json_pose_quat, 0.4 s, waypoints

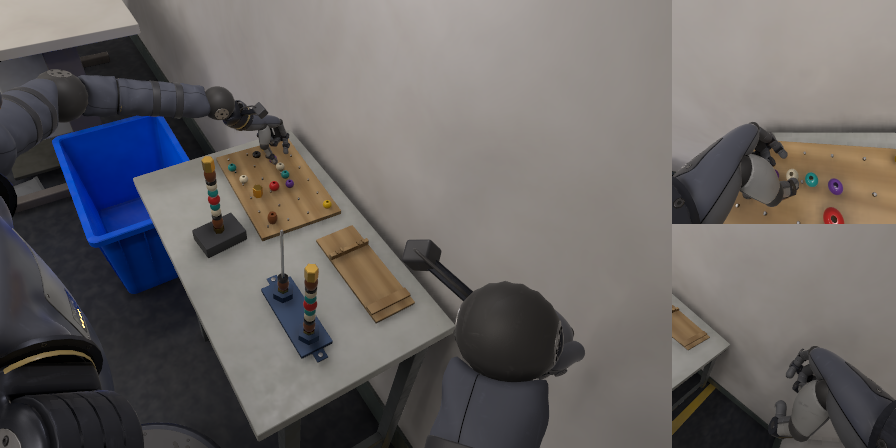R 478 -391 385, 0 0 -100, 100 0 0, 21, tips 16 22 106, 17 73 107, 6 44 74, -10 40 66, -22 39 59. L 689 372 60, 13 -35 -93, -94 -34 0, 19, tips 15 -23 125, 15 -71 125, 6 -44 75, -10 -40 66, -21 -39 60. Base. Camera 143 -465 895, 45 50 -74, 78 -62 6
{"right": {"position": [0.478, -0.391, 0.385], "rotation": [0.001, -0.707, -0.707, -0.001], "gripper": 0.021, "thumb": [0.016, 0.022, 0.106], "index": [0.017, 0.073, 0.107], "middle": [0.006, 0.044, 0.074], "ring": [-0.010, 0.040, 0.066], "little": [-0.022, 0.039, 0.059]}, "left": {"position": [0.689, 0.372, 0.060], "rotation": [0.108, 0.804, -0.563, 0.156], "gripper": 0.019, "thumb": [0.015, -0.023, 0.125], "index": [0.015, -0.071, 0.125], "middle": [0.006, -0.044, 0.075], "ring": [-0.010, -0.040, 0.066], "little": [-0.021, -0.039, 0.060]}, "base": [0.000, 0.000, 0.000]}

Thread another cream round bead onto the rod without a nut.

{"right": {"thumb": [0.016, 0.023, 0.106], "middle": [0.006, 0.044, 0.073], "ring": [-0.010, 0.040, 0.065], "little": [-0.021, 0.039, 0.059]}, "left": {"position": [0.690, 0.371, 0.029], "middle": [0.006, -0.044, 0.074]}}
